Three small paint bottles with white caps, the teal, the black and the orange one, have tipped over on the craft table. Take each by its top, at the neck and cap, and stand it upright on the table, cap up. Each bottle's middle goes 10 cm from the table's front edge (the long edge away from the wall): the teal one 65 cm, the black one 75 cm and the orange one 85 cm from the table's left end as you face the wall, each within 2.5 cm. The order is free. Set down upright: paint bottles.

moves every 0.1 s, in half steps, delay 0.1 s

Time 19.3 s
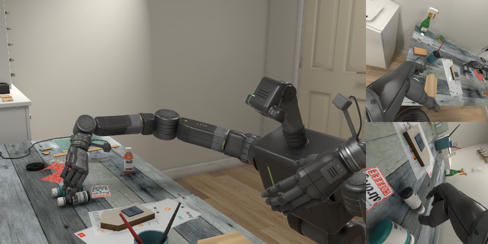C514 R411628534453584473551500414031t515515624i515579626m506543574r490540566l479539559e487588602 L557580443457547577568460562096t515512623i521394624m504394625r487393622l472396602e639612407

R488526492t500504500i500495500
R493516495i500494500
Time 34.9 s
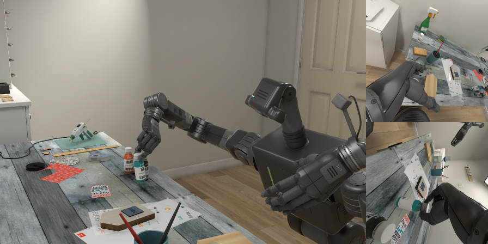C514 R468608566443575465551499414014t515524624i515562626m506544570r490541563l478539557e523608653 L557580444457547577568460562096t515512623i521394624m504394625r487393622l472396602e638612407

R549520504497500503500e533530513
R532522503499500501500
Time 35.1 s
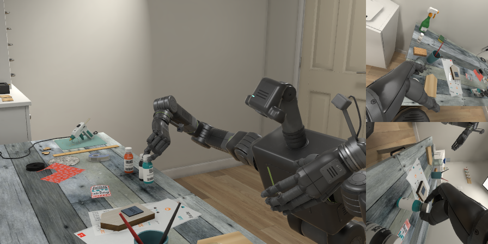C514 R475610567441573464551499414014t515524624i515562626m506544570r490541563l478539557e527614655 L557580444457547577568460562096t515512623i521394624m504394625r487393622l472396602e638612407

R517522501
R507516502499498501500
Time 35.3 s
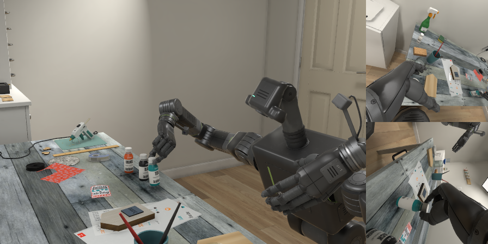C514 R478613567441572464551499414014t515524624i515562626m506544570r490541563l478539557e530616656 L557580444457547577568460562096t515512623i521394624m504394625r487393622l472396602e638613407

R504516502
R503512500
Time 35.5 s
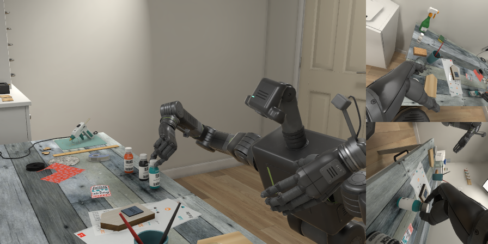C514 R479614567441572463551499414014t515524624i515562626m506544570r490541563l478539557e531618657 L557580443457547577568460562096t515512623i521394624m504394625r487393622l472396602e638613406

hold
R501500501
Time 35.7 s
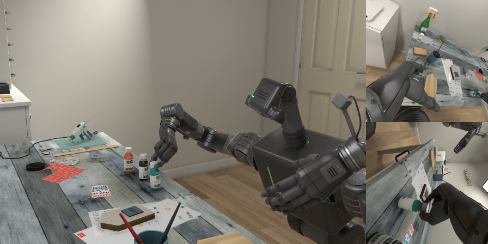C514 R479616567441571463552498415014t515524624i515562626m506544570r490541563l478539557e532619657 L557580444457547577568461562096t515512623i521394624m504394625r487393622l472396602e638613407

R501500501
hold
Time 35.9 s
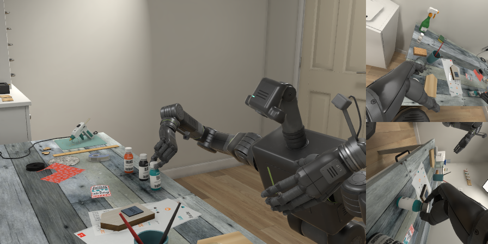C514 R479616567441571463552498415014t515524624i515562626m506544570r490541563l478539557e532619657 L557580444457547577568460562096t515512623i521394624m504394625r487393622l472396602e638613407

hold
R501502501t501502500i500499500
Rt501500500i500499500
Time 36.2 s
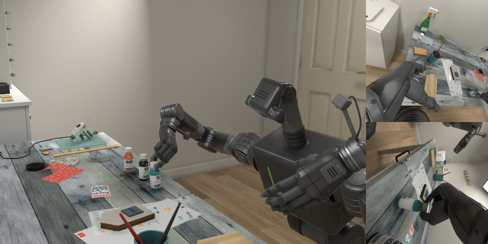C514 R479616567441572463552498415014t515524624i515562626m506544570r490541563l478539557e532619657 L557580444457547577568460562096t515512623i521394624m504394625r487393622l472396602e638613407

R500498500t500499500i500501500
R500490500t500498500i500502500
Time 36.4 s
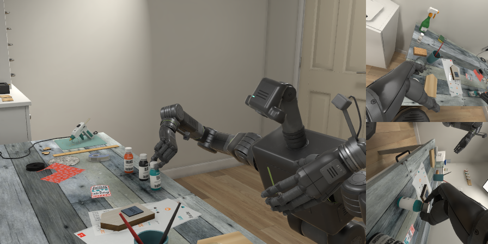C514 R479617567441572463552498415015t515523625i515562626m506544570r490541563l478539557e533619657 L557580443457547577568460562096t515512623i521394624m504394625r487393622l472396602e638613407

R500480500t500497500i500503500
R503470500t500497500i500503500
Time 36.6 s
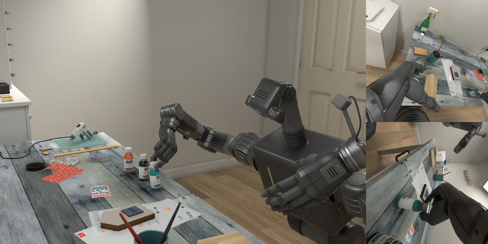C514 R479616567441572463552498415016t515522625i515563626m506544570r490541563l478539557e532619657 L557580443457547577568460562096t515512623i521394624m504394625r487393622l472396602e638613407

R504458502t500492500i499512500m500500502r500500501l500500501
R507444502t500488500i499516500r500500502l500500502
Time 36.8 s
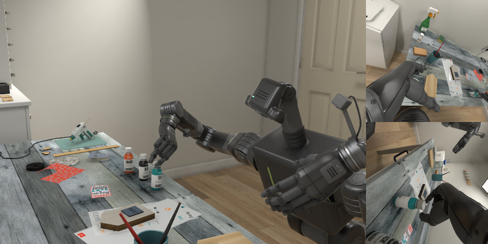C514 R479613567441572463552498414019t515520625i515565626m506544570r490541563l478539557e531618657 L557580444457547577568460562096t515512623i521394624m504394625r487393622l472396602e638613407

R518428502t501489500i500516500m500500502
R534418505t500494500m500500502r500500502
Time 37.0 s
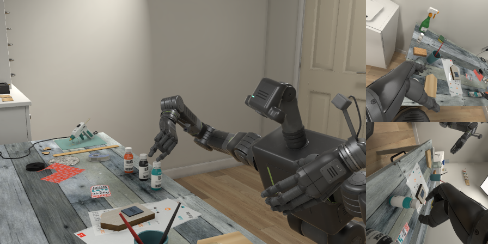C514 R480607568441572463552498415032t515513625i515576626m507544572r490541564l478539558e529616656 L557580444457547577568460562096t515512623i521394624m504394625r487393622l472396602e638613407

R546422507t500500499m500500502r500499501l501500501
R551434508t500502500r500499501
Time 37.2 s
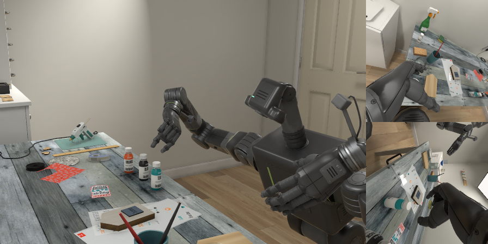C514 R483598568441572463552498415039t515509625i515582626m507544573r490541565l478539559e526613655 L557580444457547577568460562096t515512623i521394624m504394625r487393622l472396602e638613407

R544452507
R532468506
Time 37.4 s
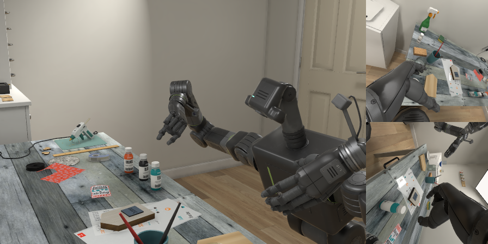C514 R488592569441571463552498415037t515511624i515582626m507544574r490540566l479539559e525611654 L557580444457547577568460562096t515512623i521394624m504394625r487393622l472396602e638613407

R517484504
hold
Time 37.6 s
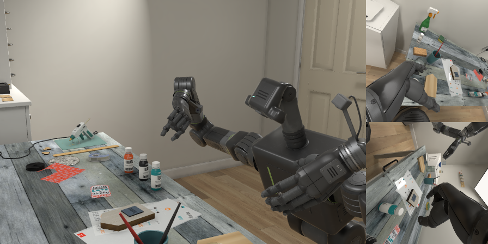C514 R491590569441572463552498414037t515511625i515583626m506544574r490540566l479539559e524610654 L557580444457547577568460562096t515512623i521394624m504394625r487393622l472396602e638613407

R503498500
hold
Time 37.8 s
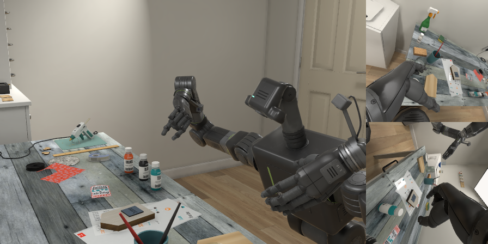C514 R491590569441572463552498414037t515511625i515583626m506544574r490540566l479539559e524610654 L557580443457547577568460562096t515512623i521394624m504394625r487393622l472396602e638613407

hold
hold
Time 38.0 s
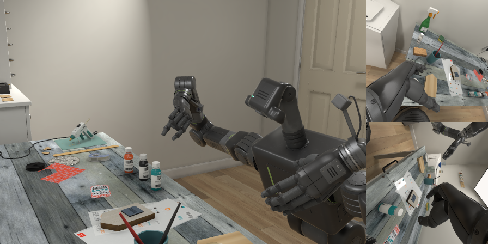C514 R491590569441572463552498415037t515511625i515583626m506544574r490540566l479539559e524610654 L557580444457547577568460562096t515512623i521394624m504394625r487393622l472396602e638613407

hold
hold
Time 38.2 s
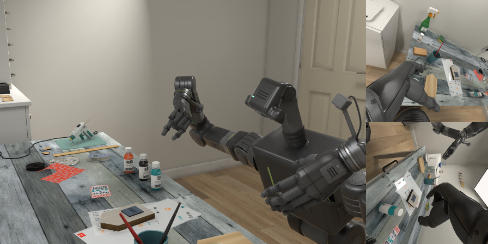C514 R491590569441572463552498415037t515511625i515583626m506544574r490540566l479539559e524610654 L557580444457547577568460562096t515512623i521394624m504394625r487393622l472396602e638613407

hold
hold
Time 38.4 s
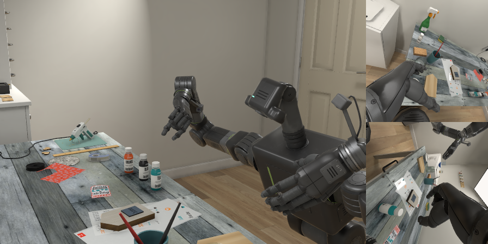C514 R491590569441572463552498415037t515511625i515583626m506544574r490540566l479539559e524610654 L557580444457547577568460562096t515512623i521394624m504394625r487393622l472396602e638613407

hold
hold
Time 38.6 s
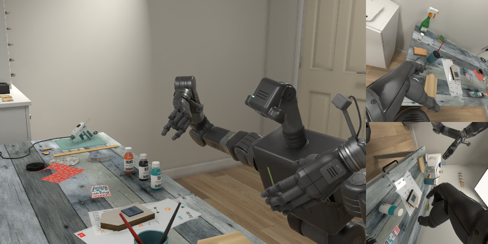C514 R491590569441572463552498415037t515511625i515583626m506544574r490540566l479539559e524610654 L557580444457547577568460562096t515512623i521394624m504394625r487393622l472396602e638613407

hold
hold
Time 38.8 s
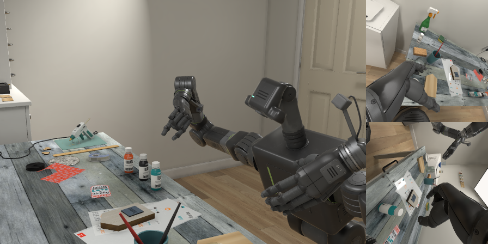C514 R491590569441572463552498415037t515511625i515583626m506544574r490540566l479539559e524610654 L557580444457547577568460562096t515512623i521394624m504394625r487393622l472396602e638613407

done
